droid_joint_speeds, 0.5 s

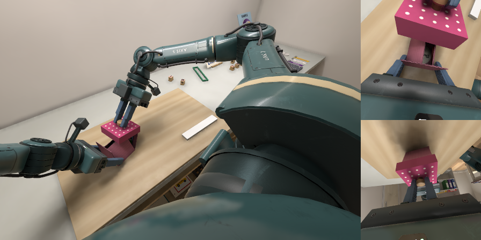R joints 96 69 -107 99 -45 62 101, 440 -239 125, -1 70 -71, -100 -3 -2, 21. L joints 113 -16 -147 85 -139 -14 79, 433 -163 35, 3 -62 -78, -100 -6 1, 72. Torso joints 371. Base. Head -54 45. Camera 78 -66 482, 42 -57 -70, -80 -59 0

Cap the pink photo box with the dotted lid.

[0.07, -0.14, -0.03, 0.16, -0.21, -0.13, 0.33, 0.86, 0.00, 0.00, 0.00, 0.00, 0.00, 0.00, 0.00, 0.39, 0.000, 0.000, 0.000, 0.000, 0.00, 0.00]
